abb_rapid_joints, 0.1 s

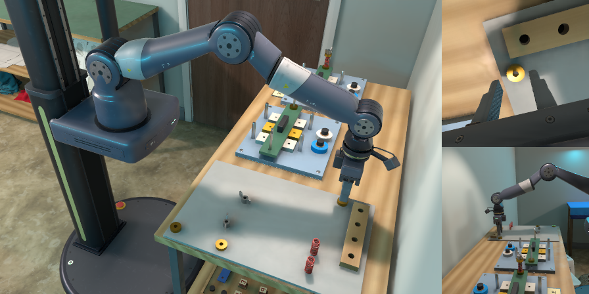R joints -2 75 34 0 70 1, 713 25 832, 1 0 -100, 3 -100 0, 40. Torso joints 516. Base. Camera 697 -754 1531, -31 72 -62, 92 40 1
MoveAbsJ [-2.2,74.8,34.4,-0.2,70.4,0.6], vmax, fine, tool0;
g_MoveTo 39.7;
Set_torso [515.6];
Set_base [0.0,0.0,0.0];

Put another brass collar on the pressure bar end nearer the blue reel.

MoveAbsJ [-2.2,76.0,34.1,-0.2,69.6,0.1], vmax, fine, tool0;
